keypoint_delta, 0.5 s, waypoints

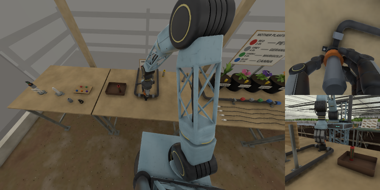R 39 737 565, 0 100 0, -12 0 99, 51, tips 0 -35 175, 30 25 176, 0 39 179, -30 24 176. Camera 817, 0 81 59, 100 0 0

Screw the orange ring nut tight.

R497499502447500536552501464t500527491i500494498m500476495r500496499
